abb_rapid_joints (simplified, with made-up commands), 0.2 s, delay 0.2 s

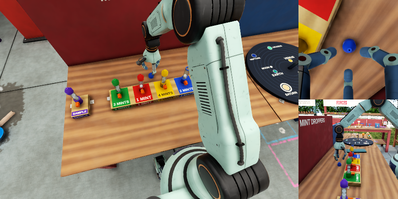R joints -6 39 89 -2 46 7, 545 52 73, 0 -1 -100, 100 -1 0, 49, tips 0 -33 147, 28 16 147, -28 16 146. Torso joints 292. Base. Head -14 62. Camera 34 194 685, 45 -11 -88, -24 -97 0
MoveAbsJ [-5.6,38.5,88.5,-1.6,46.4,7.3], v10, fine, tool0;
g_MoveTo 48.9;
Set_thumb [0.0,-32.5,146.7];
Set_index [28.0,16.2,146.8];
Set_middle [-28.0,16.3,146.3];
Set_torso [291.8];
Set_base [0.0,0.0,0.0];
Set_head [-14.0,62.1];

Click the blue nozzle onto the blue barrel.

MoveAbsJ [-5.7,41.6,88.3,-1.7,43.6,7.6], v150, fine, tool0;
g_MoveTo 48.5;
Set_thumb [0.0,-32.4,147.0];
Set_index [27.7,15.8,146.7];
Set_middle [-28.5,16.8,146.7];
Set_base [0.0,0.2,0.0];
Set_head [-13.9,62.1];
